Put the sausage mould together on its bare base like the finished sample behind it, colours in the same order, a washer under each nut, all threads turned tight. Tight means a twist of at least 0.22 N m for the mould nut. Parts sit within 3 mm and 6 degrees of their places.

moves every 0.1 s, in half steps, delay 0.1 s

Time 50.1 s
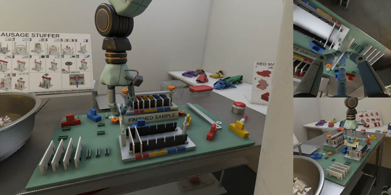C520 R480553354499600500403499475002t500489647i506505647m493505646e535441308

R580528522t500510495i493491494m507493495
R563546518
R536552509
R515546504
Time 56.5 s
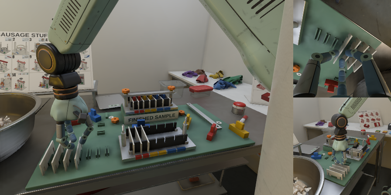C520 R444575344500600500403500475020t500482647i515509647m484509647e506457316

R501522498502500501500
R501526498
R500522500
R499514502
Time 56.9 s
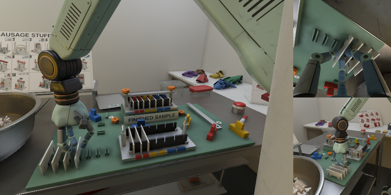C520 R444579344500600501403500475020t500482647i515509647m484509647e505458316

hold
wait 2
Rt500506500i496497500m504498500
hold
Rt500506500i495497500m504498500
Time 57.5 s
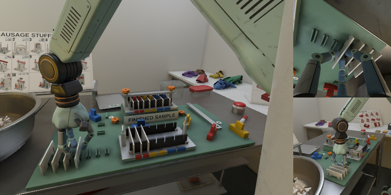C520 R444581344499600501403500475018t500484647i515509647m485508647e504459317

Rt500506500i495497500m504497500
Rt500504500i495497500m504497500
Rt500500499i499500499m505497499
Rm506497499
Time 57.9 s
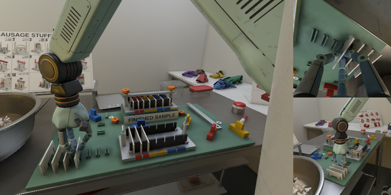C520 R444580344499600501403500475008t500489648i510506648m489506647e504459317

Ri501500499m506496499
Rt500505498i496497498m502498498
Rt500509496i492495496m505496496
Rt500511495i489493494m507494494
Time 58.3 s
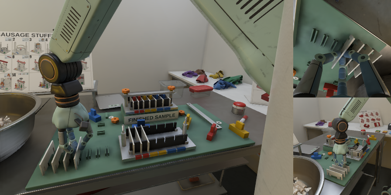C520 R444581344499600501403500475005t500488647i510506646m493505647e504459317

Ri492494496
R501484498t500509496
R501456498
R510430503m506493495
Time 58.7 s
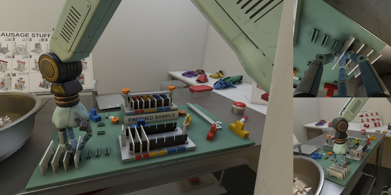C520 R444579344499600501403500475002t500490647i507505646m494505646e504459316

R526412509
R548412514
R569426517i494493496
R588446523
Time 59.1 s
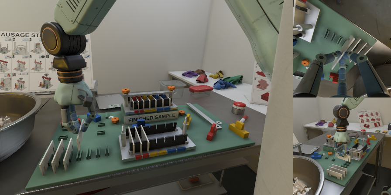C520 R449562346499600501403499475002t500490647i506505646m493505646e515450313

R598464526
R602480527
R604494528m505492496
R604504528
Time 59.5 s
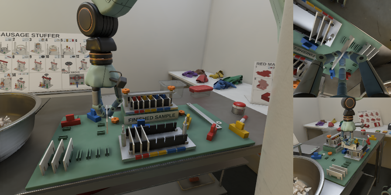C520 R470553351499600501403499475002t500489647i507505646m493505646e531442308

R605510529498500499500
R601520528
R593534525500500497500
R572544520
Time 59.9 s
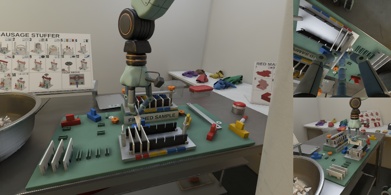C520 R493555358498600500403498475002t500489647i506505646m493504646e541439306

R540550512i495493496
R516540505
R504518501
hold
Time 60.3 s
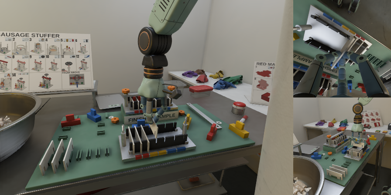C520 R504564361499600500403499475002t500489647i506505646m493504646e541440310

hold
hold
Ri496492496m505492496
hold
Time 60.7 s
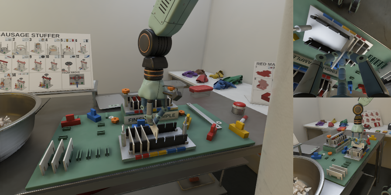C520 R504565361500600501403500475002t500489647i506505646m493504646e540440310

hold
R499502502500498497500
R499506504500494490500
R499508504500494490500
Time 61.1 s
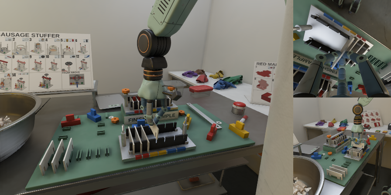C520 R504565361501600501404501474002t500489647i507504646m493504646e540440310

R499510502
R500510500
R500510500
R500510500
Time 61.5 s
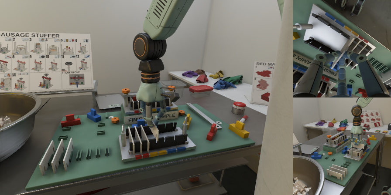C520 R504567361505600501404505472002t500489647i507504646m493504646e538442312

R500512500
R500512500
R500510500
R500510500
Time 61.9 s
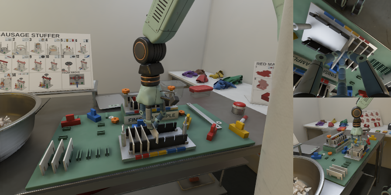C520 R504570361505600501404505472002t500489647i507504646m493504646e537442314

R501510498
R500510500
R500510500
R500512500
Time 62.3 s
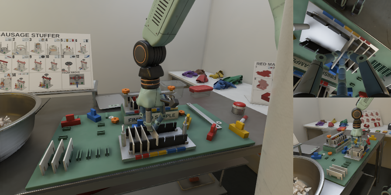C520 R504572361505600501404505472002t500489647i507504646m493504646e536443315

R500512500
R500510500
R500510500t499510495i497492497m505493496
R500510500
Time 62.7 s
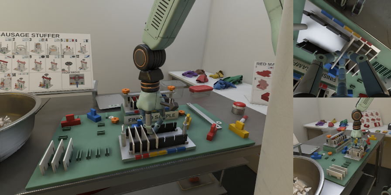C520 R504575361505600501404505472002t500489647i507504646m493504646e535444317

R500510500
R500508500
hold
hold
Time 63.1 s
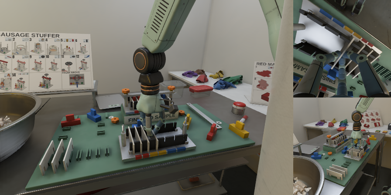C520 R504577361505600501404505472003t500488647i507505646m493504646e534445318

Rt499508496i497495497m503495497
Rt500503499i499498499m501498499
Rt500499500i501500500m499501500
Rt500497500i503501500m497501500
Rt500495500i505502500m495502500
Rt500494499i508504500m492504500
Rt500496499m494503500
Rt500499500i504502501
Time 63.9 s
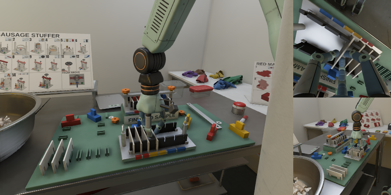C520 R504577361505600501404505472016t500482647i513508646m487507646e534445318

R500496500t500501500
R500474500t500501500
R494450498
R471438492
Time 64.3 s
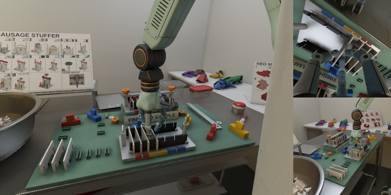C520 R504573361505600501404505472019t500482647i515509647m485508646e535444316

R447438485
R426450480499502502500
R414468476
R407482475500502503500
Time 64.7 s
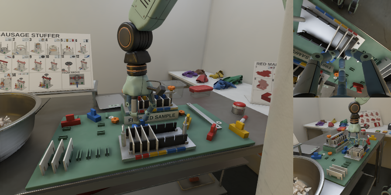C520 R491561357504600501404504472019t500483647i515509647m485508646e536441310

R404490475
R403494473499500504500
R403498473499500504500
R405504474499502504500
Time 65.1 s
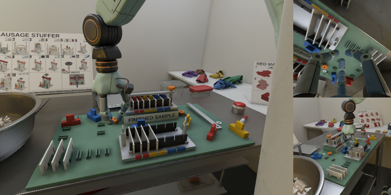C520 R469558351503600501404503473019t500483647i515509647m485508646e528444311

R404510475
R407518475500502503500
R411528476
R422544478499500504500
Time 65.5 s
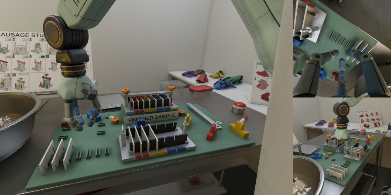C520 R448561346502600501403502474019t500483647i515509647m485508646e515450313

R437558482
R462556490
R484546497500500503500
R497528500
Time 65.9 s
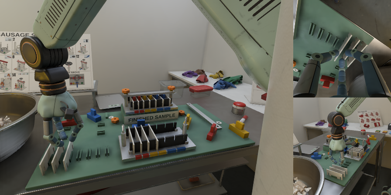C520 R437573342500600500403500474019t500483647i515509647m485508646e503459314

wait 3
R500500500
hold
hold
R501510498
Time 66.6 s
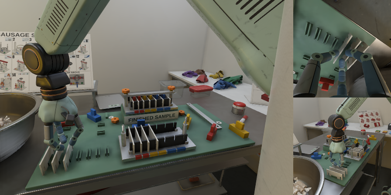C520 R437575342499600500403500474019t500483647i515509647m485508646e502460315

R501522498
R500526500
R500522500
R500514500
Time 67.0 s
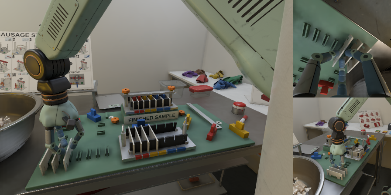C520 R437579342500600500403500474019t500483647i515509647m485508646e501461316

hold
hold
hold
Rt500505500i495497500m504498501
hold
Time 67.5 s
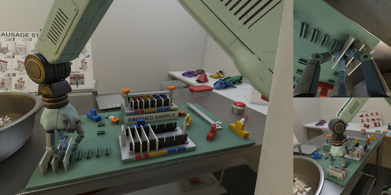C520 R437581342499600500403500474019t500483647i515509647m485508646e500462316

Rt500505500i495497500m504498500
Rt500505500i495497500m505497500
Rt500505500i495497500m505497500
Rt500500499i499499499m505497499
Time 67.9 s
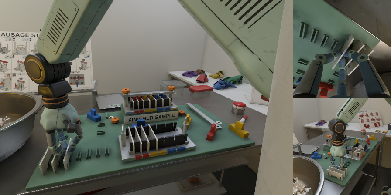C520 R437581342499600500403500474008t500488647i510506648m489506647e500462316

Rm506496499
Rt500506497i495496497m504497497
Rt500510497i491494496m506496496
Rt500512495i489493494m507495494
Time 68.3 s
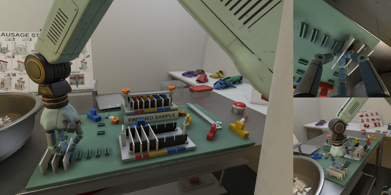C520 R437581342499600500403500474004t500488647i508505647m493505647e500462316

R500484500m508493494
R502456501t500509496
R513430503i492492494m507493495
R531412507
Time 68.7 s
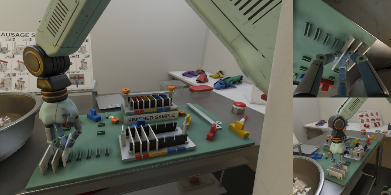C520 R437574342499600501403499474002t500490647i506505646m493505646e502460315

R554414513
R574428520
R591448525
R599466527
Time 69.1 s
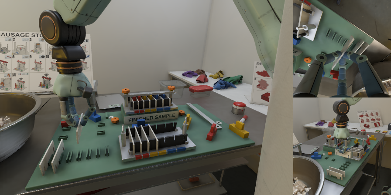C520 R450557346499600501403499474002t500490647i506505646m493505646e516449312

R604478528t500510495i493491494m506492495
R605488529
R605498529
R605502529
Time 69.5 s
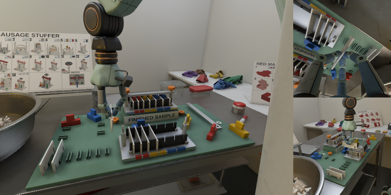C520 R474553352499600500403499474002t500489647i506505646m493505646e531442309

R605506529
R607512528
R602522527
R597534527i493491495m505493496
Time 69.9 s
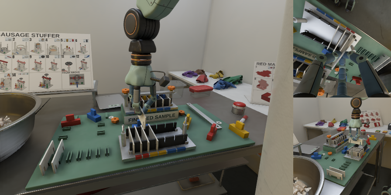C520 R497555359498600500403499474002t500489647i506505646m493505646e542439305

R575542522
R544548513
R519540505
hold
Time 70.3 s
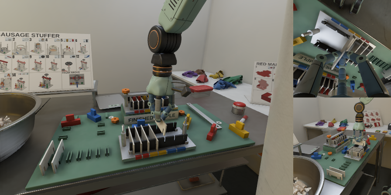C520 R511564363499600500403499474002t500489647i506505646m493505646e543439308

R501504498
hold
R500500500
Ri494490495m504493497
hold
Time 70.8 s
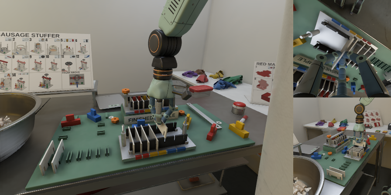C520 R511565363499600501403500474002t500489647i506504646m493505646e543440309

hold
R499502502499500494500i490494494m510494494
R499506504500500487500
R499508504501498486500
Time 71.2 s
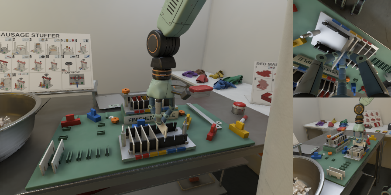C520 R511565363502600501403503474002t500489647i506505646m493505646e542440310

R499510502
R500510500500500497500
R500510500
R500510500
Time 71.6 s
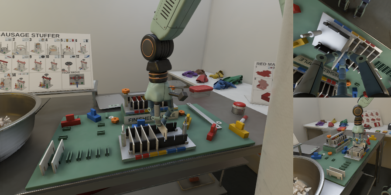C520 R511568363508600501404508474002t500490647i506505646m494505646e540441312

R500512500
R500512500
R500510500i491492494m509493494
R500510500
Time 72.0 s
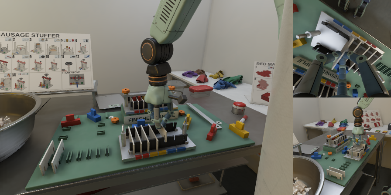C520 R511570363508600501404508474002t500490647i506505646m494505646e539442314

R500510500
R500510500
R500510500
R500500500
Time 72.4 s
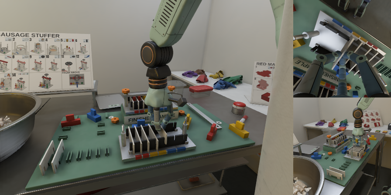C520 R511572363508600501404508474002t500490647i506505646m494505646e538443315

hold
hold
hold
hold
